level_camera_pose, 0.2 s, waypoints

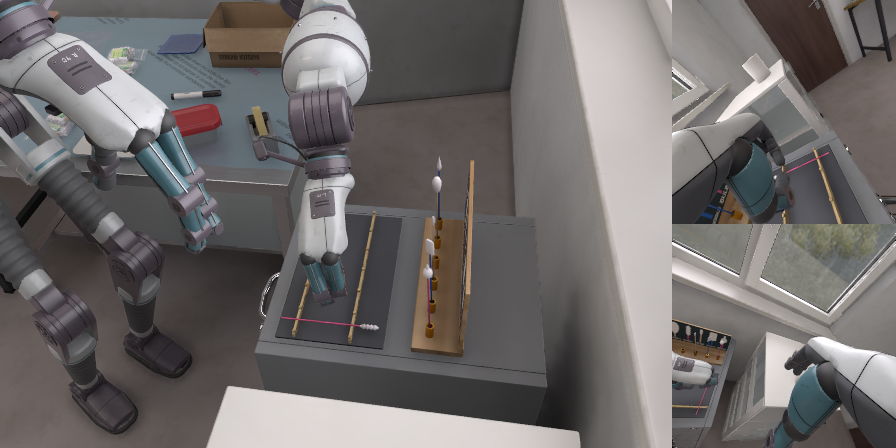R -207 381 443, 0 100 0, 82 0 -57, 119, tips 21 -14 152, 30 130 154, 6 130 155. L -53 691 578, 10 99 -13, 0 13 99, 3, tips 24 -41 134, 26 -75 136, 8 -54 93. Camera 1492, -5 69 72, 100 7 0
R448595361500600500582500443119t500500500i500500500m500500500 L487673395510599487500513599003t500500500i500500500m500500500

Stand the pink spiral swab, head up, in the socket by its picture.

L484676392491599489498511599003
